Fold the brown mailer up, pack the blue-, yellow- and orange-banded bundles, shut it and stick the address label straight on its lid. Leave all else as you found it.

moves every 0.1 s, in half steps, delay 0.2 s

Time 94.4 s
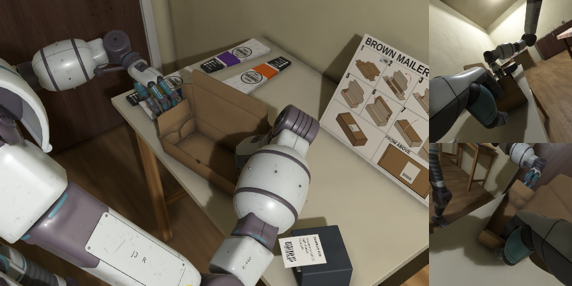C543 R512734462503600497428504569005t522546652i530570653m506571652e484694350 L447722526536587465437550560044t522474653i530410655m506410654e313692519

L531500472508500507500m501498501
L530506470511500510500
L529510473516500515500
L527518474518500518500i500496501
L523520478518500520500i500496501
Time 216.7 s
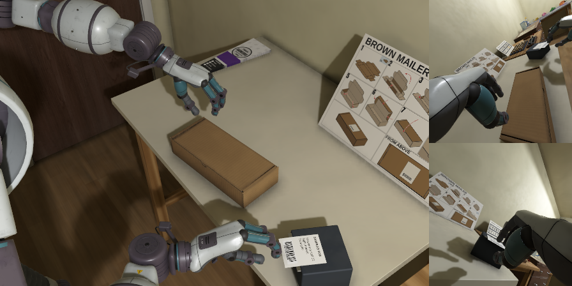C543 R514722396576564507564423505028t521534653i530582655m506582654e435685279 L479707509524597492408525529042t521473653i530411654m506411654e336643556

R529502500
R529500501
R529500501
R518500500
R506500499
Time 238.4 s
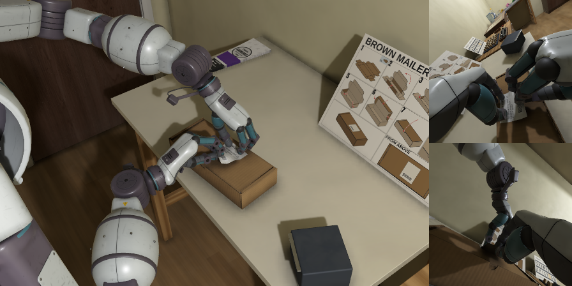C543 R486719474572554544546416528000t521547652i529562654m506565654e438712327 L499722487508599508417502556023t521465653i530422654m506421655e376649547

Rt501513496i500491497m500497499 L499530503t501498500i500497501
Rt502514495i500490496
hold
Rt501507498i499495498m500499499 Li501496501
R504496505t499500500i499500500m500501500 Lt502497500
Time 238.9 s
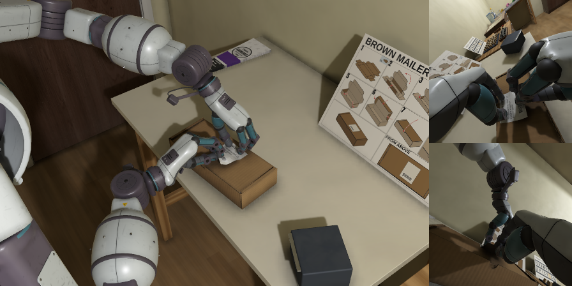C543 R485719474572554544546416528000t521547652i530562654m506565654e438712327 L499722487507599508417502556023t521465653i529422654m506421655e376649547

R504494505t500499500i499501500
R504492503t500499500i500501500m500501500 Li501495502
R504494503t500499500i500501500m500501500
R504494503t500499500i500502500m500502500
Rt501495500i500505500m500506500 Lt501497499i500495501
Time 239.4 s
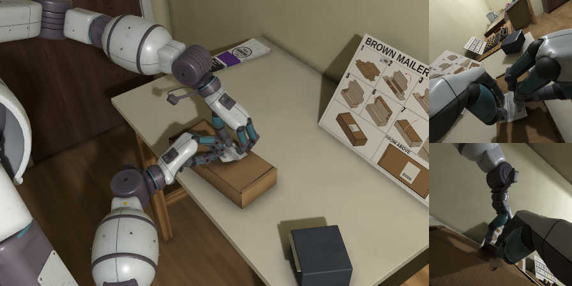C543 R485718474572554544546416528000t521546653i530564654m506566654e438712327 L499722487508599508417502556022t521464653i530422654m506421655e376649547

R503496501t501493500i500510501m500507501 Li500494501
Rt501493500i500509500m500506500 Lt501496499
Rt501495500
Rt501497500
Li500494502
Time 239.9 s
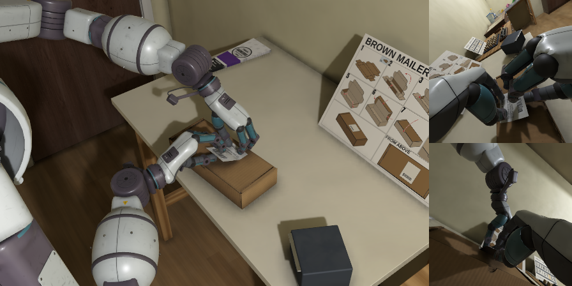C543 R486718474572554544546416528016t521537653i530573655m506574654e438712327 L499722487508599507417502556023t521464653i530422654m506421655e375649547

Rt501500500
R496498497t501501500
R492496493t502502500 Li500493502
R489494490t501503499 Lt502495500
R486492489t501504499
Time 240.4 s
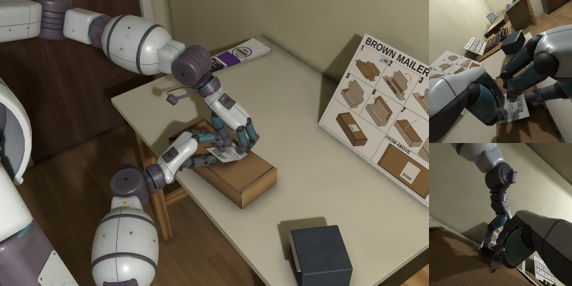C543 R485717474572554544546416528020t521534654i530574654m506574654e438712327 L499722487508599507417503556023t521464653i530422654m506421655e375649547

R485492487t499503500
R493496490t499502500 Li500494501
R498500496t499503500
hold
Li500495501
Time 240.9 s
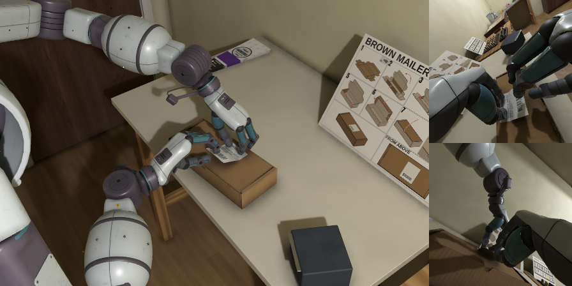C543 R482715471572554544546416528016t522539653i530574654m506574654e437712324 L499722487508599508417502556022t521463653i530419655m506421655e375649547

Lt502497500i501496501
hold
hold
R505502502
R508504503e510498502 Lt501498500i500497501
hold
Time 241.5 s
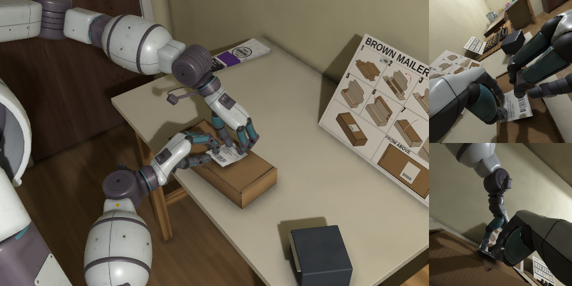C543 R482716471572554544546416528013t522541653i530574654m506574654e436712324 L499722487507599508417502556022t522463654i530419655m506421655e376649547

Lt501498499i500497500
Li500497500
hold
Li500498501
R503500496t500496500i500504500m500505500
R498494483t500493500i500508500m500508500 L498528501500498500500
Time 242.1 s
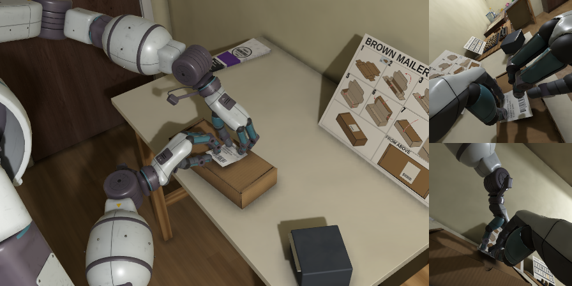C543 R482716472572554544546416528013t522541653i530574654m506574654e438711324 L499723487507599508417502556023t521463653i530419654m506421655e376649547

R497486470t500490500i500511500m500511500 L498528501500496500500i500498501
R502484462t500489500i500511500m500511500 L498528501500494500500t502497500
R510480460501498502500t500489500i500511500m500511500 L498528501500494500500i500498501
R519482456500494504500t500491500i500509500m500508500 L498526501500492500500i500498501
R528480451498488510500e548450428
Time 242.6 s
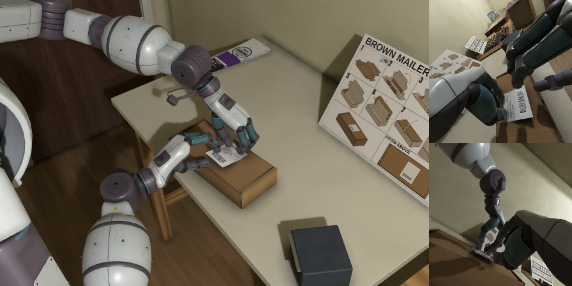C543 R482713466572554544546416528034t522531653i530585654m506585654e438710319 L499723487508599508416502555023t520464653i530420655m506421655e375650547

R539478442497478517500e576422408 L501526502501494502500
R551474436496468524500e584394389 L501526502t505498501
R559478429494460529500e569376376
R555476438495464527500e550384392
R531488463497478517500e525428437 Lt506498500
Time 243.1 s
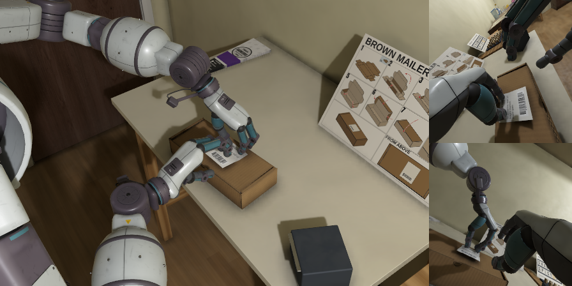C543 R488708453558562552550422537051t522523653i530594654m506593654e451694299 L499722487507599508414502551022t519463653i530421655m506421655e375651547

R513496489
hold
hold
R503504501 Lt507498500
hold
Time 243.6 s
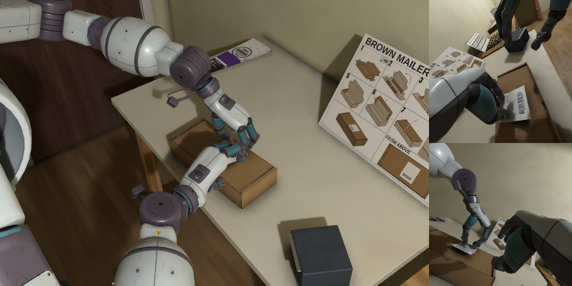C543 R494704445540570559553429547051t522522653i530594654m506593654e458678284 L499722487507599508414502551022t520463653i530420655m506421655e375650547

R511502499496498502500 L498518501t507501500i499496500m500498500
R526498494489496505500 L499504498t507505500i499492500m500494500
R540494490483494506500 L499488498t506511500i499487500m500491500
R542492486481492507500 L498476496500498500500t503515500i500486500m500491500
R540494485481492507500 L485470492498490505500t497509500i500494500
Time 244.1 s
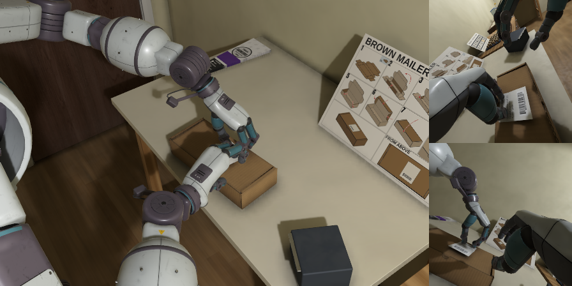C543 R496705444539572557553431550051t522522653i530594654m506593654e461676284 L499722487507599508414501551024t524463653i529418654m506419655e375650547

R537494485481492507500 L461474483495476518500t495503500i501501500
R535496485481492507500 L445478478493466528500t495499500
R538496486482492509500 L439482478493460532500e500490504
R540496485480492510500 L446492479493466528500i500501500e500494504
R540496485479492508500 L461502483497478517500
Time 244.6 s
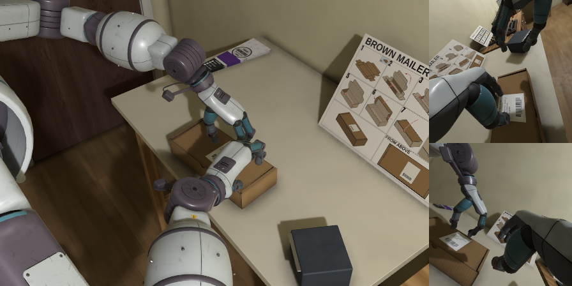C543 R506703440531582548553443563051t522522653i530594654m506593654e476659283 L492716484496600506408494538045t523475653i530409655m506410655e374649548

R540496485481492507500 L476516487
R539496488481492507500 L484528490499498503500
R532496489484494508500 L489536492
R519498493491496504500 L496536495
R507500497496498502500 L499530498
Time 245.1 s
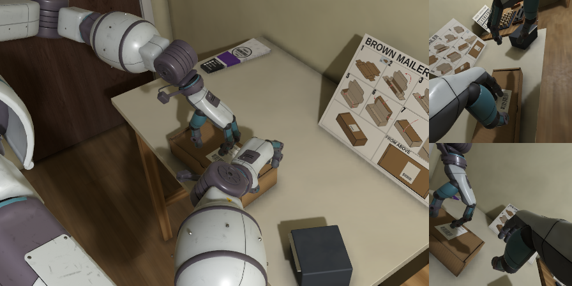C543 R516701436523591535551458575051t522522653i530594654m506593654e486644283 L483717480483599501404483522044t522474653i530410655m506410655e373649548

L499526498
L500518500
L503514505
L509514509
L517512516m500497501
